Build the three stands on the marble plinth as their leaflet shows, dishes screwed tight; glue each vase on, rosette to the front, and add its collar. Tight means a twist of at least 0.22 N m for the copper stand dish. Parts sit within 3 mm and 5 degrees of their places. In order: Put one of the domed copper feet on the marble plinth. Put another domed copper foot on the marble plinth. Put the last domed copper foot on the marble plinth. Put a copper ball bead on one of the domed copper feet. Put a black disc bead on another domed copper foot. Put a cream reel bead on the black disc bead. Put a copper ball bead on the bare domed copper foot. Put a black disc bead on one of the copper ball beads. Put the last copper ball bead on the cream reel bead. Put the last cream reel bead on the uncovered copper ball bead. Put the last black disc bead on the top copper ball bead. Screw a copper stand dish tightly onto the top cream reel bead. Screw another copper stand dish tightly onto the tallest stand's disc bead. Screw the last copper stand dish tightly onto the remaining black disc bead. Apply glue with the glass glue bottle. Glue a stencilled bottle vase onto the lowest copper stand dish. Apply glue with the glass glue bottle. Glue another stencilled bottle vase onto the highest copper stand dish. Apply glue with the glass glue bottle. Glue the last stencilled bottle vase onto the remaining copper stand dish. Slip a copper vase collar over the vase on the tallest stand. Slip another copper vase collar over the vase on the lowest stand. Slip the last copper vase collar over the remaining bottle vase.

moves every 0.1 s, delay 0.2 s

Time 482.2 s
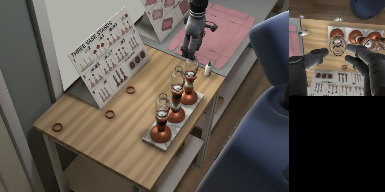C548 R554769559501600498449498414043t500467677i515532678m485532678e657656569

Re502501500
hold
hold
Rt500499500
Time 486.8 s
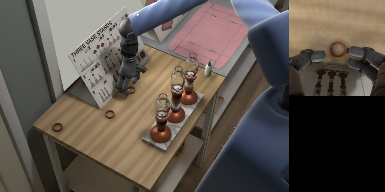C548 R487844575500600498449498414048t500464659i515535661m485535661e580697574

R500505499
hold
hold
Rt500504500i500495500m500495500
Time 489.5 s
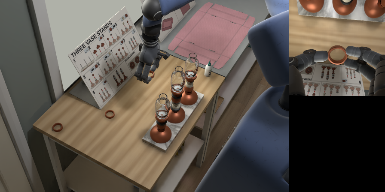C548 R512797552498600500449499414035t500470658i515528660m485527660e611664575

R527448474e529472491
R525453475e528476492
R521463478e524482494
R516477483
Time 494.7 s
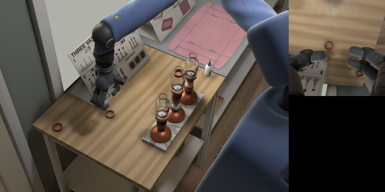C548 R463810524500600499449500414048t500463659i515535660m485534660e555677558

R444529494
R445529494e455532465
R445529493e456531461
R445528493
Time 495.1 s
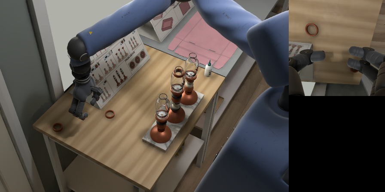C548 R437825521501600499449499414048t500463659i515535660m485534660e531692542

R449527494
R454524495
R464518496
R475511497e483532473
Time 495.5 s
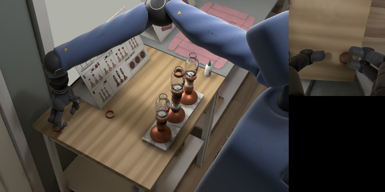C548 R416837519500600499449499414048t500463659i515535660m485534660e514706524

R488505499e492523487
R498502500500500501500e497511495
hold
hold
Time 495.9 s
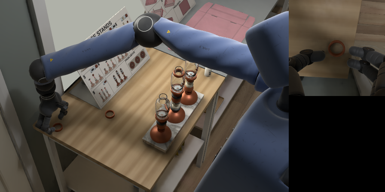C548 R406842518500600499449499414048t500463659i515535660m485534660e509713517

R501499499
hold
R501499500
R501499501
hold
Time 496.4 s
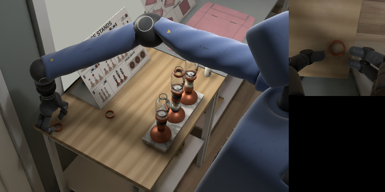C548 R406841518499600499449499414048t500463659i515535660m485534660e509713518

hold
hold
R504507497
R507514496
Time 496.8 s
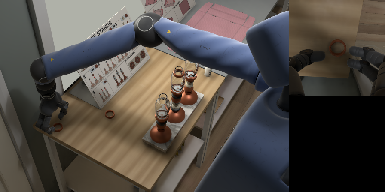C548 R407841519499600499449499414048t500463659i515535660m485534660e509713518

R506516496
R502511498
R500505499
hold
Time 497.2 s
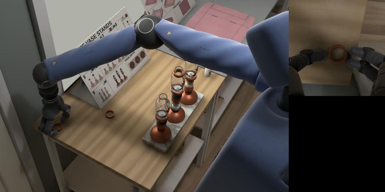C548 R408847518499600499449499414048t500463659i515535660m485534660e510717518

hold
hold
Rt500505500i500495500m500495500
hold
Ri500495500m500495500
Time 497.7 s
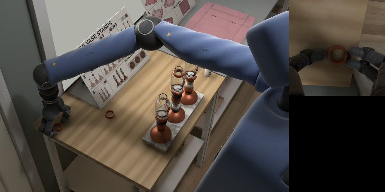C548 R408848518499600499449499414046t500465659i515534660m485533660e510717518

Rt500506500i500495500m500495500
Ri500495500m500495500
Rt500499500i500500499m500499500
Rt500501499i500498499m500499499
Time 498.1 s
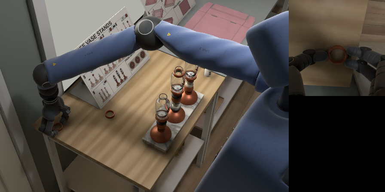C548 R408848518499600499449499414036t500470659i515529661m485528660e510717518

Rt500504498i500496498m500497498
Rt500506497i500495498m500496498
Rt500506498
R501493499t500506498i500495499m500495499
R502482499
R508469498
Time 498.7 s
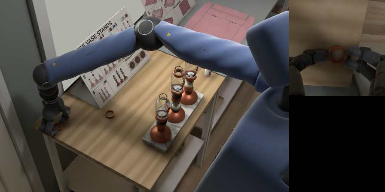C548 R408847518499600499449499414035t500470658i515528660m485527659e510717519

R519459497
R534456497e526466535
R547460497e535464542
R556465496
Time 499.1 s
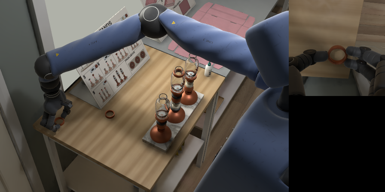C548 R415833517499600500449499414035t500470658i515528660m485527660e518704529

R559467495
R558467495
R558468495e541476532
R558468494e541477529
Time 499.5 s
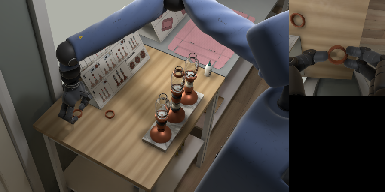C548 R439819515498600500449499414035t500470658i515528660m485527660e536691547

R558468494e541478526
R558468494e542479524
R558468494e542479521
R558468494e544479520
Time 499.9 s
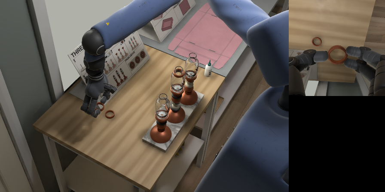C548 R463805513498600500449499414035t500470658i515528660m485527660e555680559

R557468494e545480518
R557468494e546480516
R558469494e547480514
R556469494e546481512
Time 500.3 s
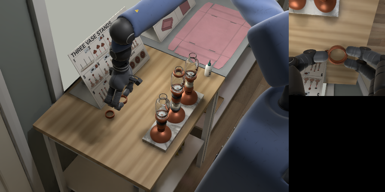C548 R487792511498600500449499414035t500470658i515528660m485527660e574671566

R552470495e545483510
R543476495e537481505
R532482496e528475498
R519488497e518477496
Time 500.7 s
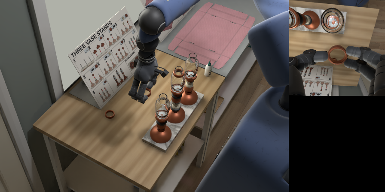C548 R508781510498600500449498414035t500470658i515528660m485527660e593662570

Re508489498
R501498498
hold
hold
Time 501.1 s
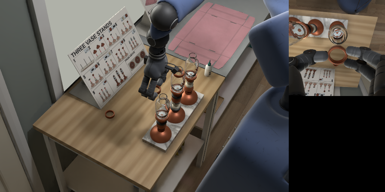C548 R513778509499600499449499414035t500470658i515528660m485527660e596655569

hold
hold
R500499497
hold
hold
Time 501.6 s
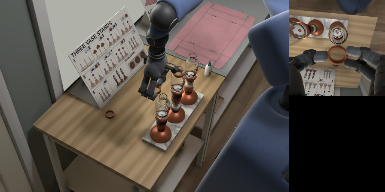C548 R513778509499600499449499414035t500470658i515528660m485527660e597655569

hold
R501498498
R509500493
R517502488500500499500
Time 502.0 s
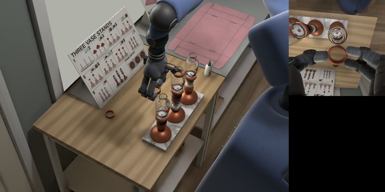C548 R513778509499600499449499414035t500470658i515528660m485527660e596655569

R519503487
R514503490
R508504494
R502505497
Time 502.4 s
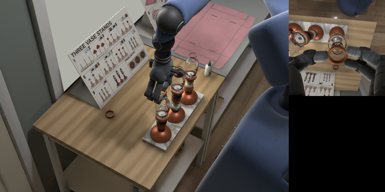C548 R520780505500600499449499414035t500470658i515528660m485527660e598656569

R500505498
R500506498
R500511498
R500515498
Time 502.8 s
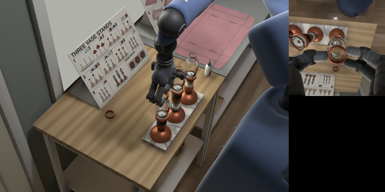C548 R521782504500600499449499414035t500470658i515528660m485527660e597658570

R500514498
R500509498
R500504498
hold
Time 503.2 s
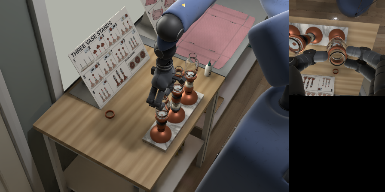C548 R521788504500600499449499414035t500470658i515528660m485527660e595663571

hold
Rt500504499i500496499m500497499
R500499499t500501500i500499500m500499500
Rt500499500i500501500m500501500
R499497499t500498500i500502500m500502500
R495490501t500497500i500503500m500503500
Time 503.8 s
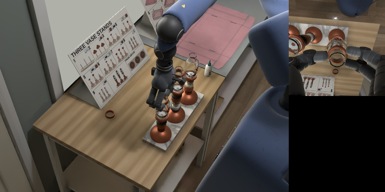C548 R521788504500600499449499414037t500469658i515529660m485528660e596663571

R489486504t500496500i500504500m500504500
R476502511i500505500m500505500
R465526518i500503500e479520501
R458541523e473529502
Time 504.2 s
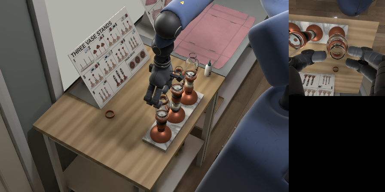C548 R516786507500600499449499414045t500465658i515533660m485532660e594662571

R456543524t500499501e472531501
R456542523e472532500
R457542523e471532498
R456542523501500502500e472532497
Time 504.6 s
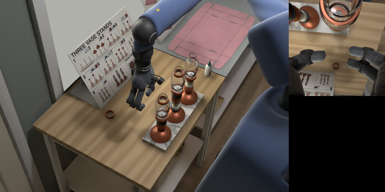C548 R498804517501600498449499414048t500464659i515534660m485534660e581674570

R456543523e471532495
R456543523e470534493
R457543523e470533491
R460542522501500502500e472532490
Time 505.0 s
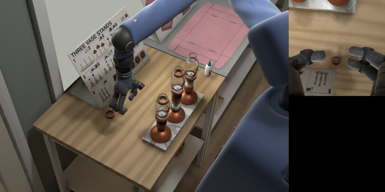C548 R482819526501600498449499414048t500464659i515534660m485534660e571683568

R465539519e475530490
R475532513
R485523507
R493512503
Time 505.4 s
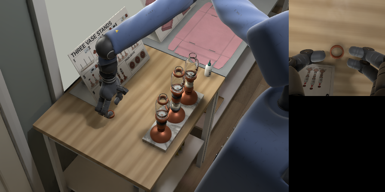C548 R465838536501600498449498414048t500464659i515534660m485534660e556698563

hold
hold
hold
R501507498
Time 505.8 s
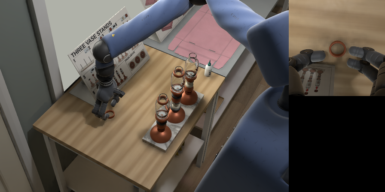C548 R464841537499600499449499414048t500464659i515534660m485534660e555701563

R503515497
R503517497
R501511498
R500505498
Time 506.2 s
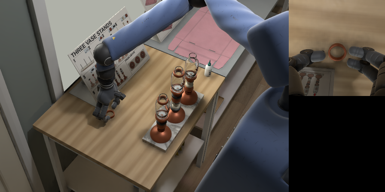C548 R464846537499600499449499414048t500464659i515534660m485534660e555705563

R500501498
hold
hold
Rt500505500i500495500m500495500
hold
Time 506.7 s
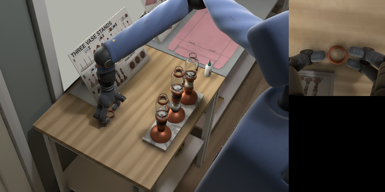C548 R464848537499600499449499414048t500464659i515534660m485534660e555706563

Ri500495500m500495500
Rt500505500i500495500m500495500
Rt500505500i500495500m500495500
Rt500499500i500499500m500500501
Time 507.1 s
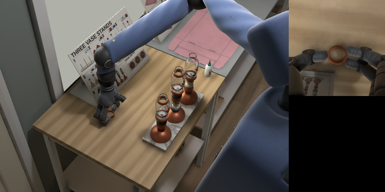C548 R464848536499600499449499414037t500469659i515529660m485528660e555706563

Rt500501499i500498499m500499499
Rt500504498i500497498m500497498
Rt500507497i500495498m500496498
Rt500506498
R501493499t500506498i500495498m500495498
R503483500
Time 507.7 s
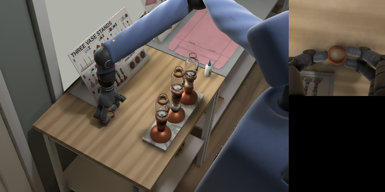C548 R464848536499600499449499414035t500470658i515528660m485527660e555706563

R512472503e512481506
R526464508m500495499e526474513
R539459512e539470518
R546458514e546470519
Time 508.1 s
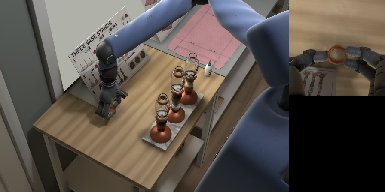C548 R470838538499600499449499414035t500470658i515528660m485527659e561698566

R547457514
R547456514
R547456514
R547455514e553471510
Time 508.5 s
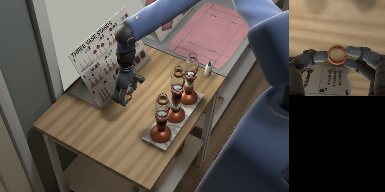C548 R489821544498600499449498414035t500470658i515528660m485527660e582685573

R547455514e553471507
R547455514e555474505
R547456514e557477503
R547456515e557478500
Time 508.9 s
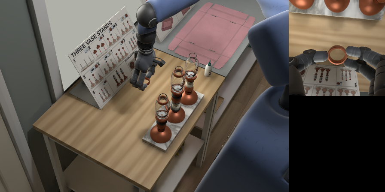C548 R509803550498600499449498414035t500470658i515528660m485527660e606673577

R547456514e557480498
R547456514e557483496
R546457514e556485494
R544461513e553488492
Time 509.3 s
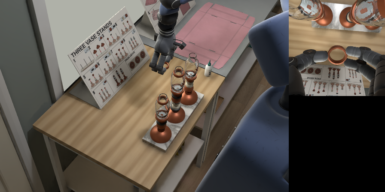C548 R529785557498600499449498414035t500470658i515528660m485527660e631664576

R537471511e543493493
R527484508e530500496
R515493505e516501498
R506498501
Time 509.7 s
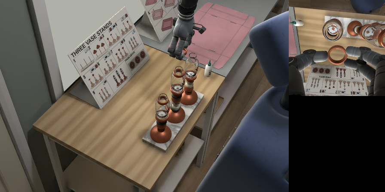C548 R545773562498600499449498414035t500470658i515528660m485527660e650661573

R501498499
hold
hold
R506499495
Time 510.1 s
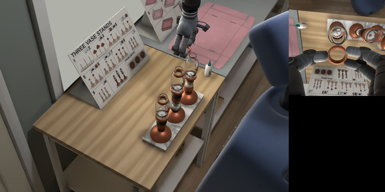C548 R546773562499600499449498414035t500470658i515528660m485527660e651660572

R514500490501500500500
R518501487
R516502488501500500500
R511504492
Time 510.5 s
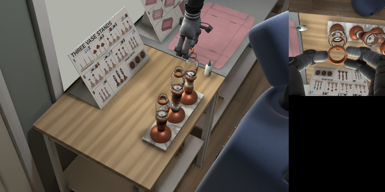C548 R550774560499600500449499414035t500470658i515528660m485527660e654661572

R504505495
R501505497500500499500
R500505498
R500508499
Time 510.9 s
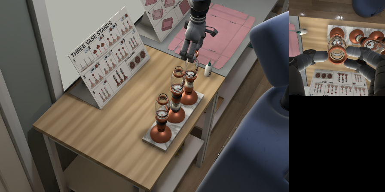C548 R554776558499600500449500414035t500470658i515528660m485527660e657663572

R500512499
R500514498
R500512498
R500507498
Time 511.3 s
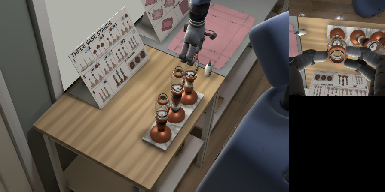C548 R554780558500600500449500414035t500470658i515528660m485527660e656665573

hold
hold
Rt500503499i500497499m500498499
R500499498t500501500i500500501m500499500
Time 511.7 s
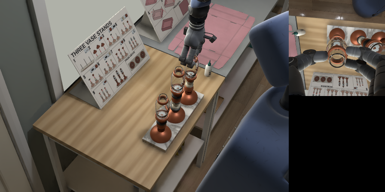C548 R554783558500600500449500414035t500469658i515528659m485527659e656667574

R500498498t500499500i500502500m500501500
R500496498t500497500i500503500m500503500
R500488498t500496500i500504500m500504500
R499477499t500494503i500508505m500510505
R495465502t500492511i500515518m500516518e504484494
R488458505t500484517i500513515m500513515e498475492
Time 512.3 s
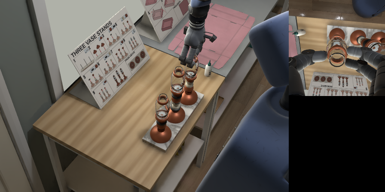C548 R554781558500600500449500414041t500466658i515531660m485530660e656666574

R475460512t500487514e483465490
R465467519i500505503m500505503e471468492
R461473522t500495502e469478496
R465479520t500500499e472487498
